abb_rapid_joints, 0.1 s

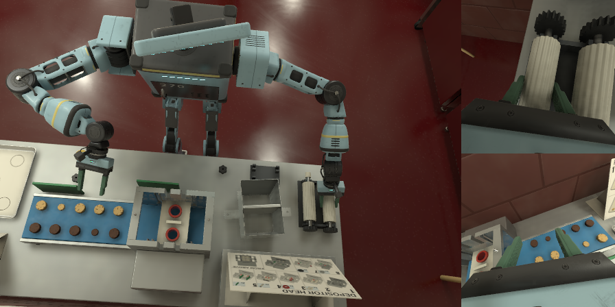R joints 109 61 -94 130 -148 79 86, 541 -281 330, 80 -13 -58, -16 -99 0, 68. L joints 34 78 -47 76 -112 26 4, 441 665 37, 50 18 -85, 0 -98 -20, 53. Torso joints 456. Base. Camera 887 139 1506, -41 4 -91, -6 100 7
T_ROB_R: MoveAbsJ [109.5,60.9,-93.6,129.5,-147.6,78.6,85.6], vmax, fine, tool0;
T_ROB_R: g_MoveTo 67.9;
T_ROB_L: MoveAbsJ [34.4,77.5,-46.8,75.9,-112.2,25.8,4.4], vmax, fine, tool0;
T_ROB_L: g_MoveTo 53.4;
Set_torso [456.4];
Set_base [0.0,0.0,0.0];

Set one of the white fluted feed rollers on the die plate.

T_ROB_R: MoveAbsJ [109.5,61.1,-93.6,129.6,-147.6,78.5,85.6], vmax, fine, tool0;
T_ROB_L: MoveAbsJ [34.1,80.9,-46.2,79.8,-112.0,27.1,6.6], vmax, fine, tool0;
T_ROB_L: g_MoveTo 43.5;
Set_base [-0.1,0.0,0.0];
